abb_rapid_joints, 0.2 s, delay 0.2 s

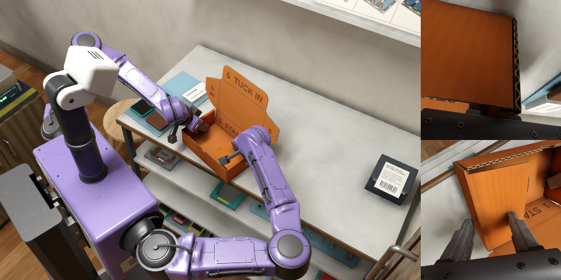R joints 99 47 85 113 -68 -70 84, 506 -62 82, 25 41 -87, -8 91 41, 56. L joints 115 48 57 128 -104 -76 114, 508 154 29, 60 2 -80, -3 100 -1, 13. Torso joints 664. Base. Camera -91 -623 1131, 40 49 -77, 77 -63 0
T_ROB_R: MoveAbsJ [98.6,47.3,84.6,112.8,-68.4,-70.3,84.1], vmax, fine, tool0;
T_ROB_R: g_MoveTo 56.0;
T_ROB_L: MoveAbsJ [115.1,47.7,56.6,127.8,-103.5,-76.4,114.2], vmax, fine, tool0;
T_ROB_L: g_MoveTo 13.0;
Set_torso [663.9];
Set_base [0.0,0.0,0.0];

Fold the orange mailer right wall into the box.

T_ROB_R: MoveAbsJ [101.9,42.4,78.7,116.8,-84.3,-73.7,98.6], vmax, fine, tool0;
T_ROB_L: MoveAbsJ [114.9,47.9,56.7,128.0,-104.4,-76.1,114.7], vmax, fine, tool0;
T_ROB_L: g_MoveTo 3.6;
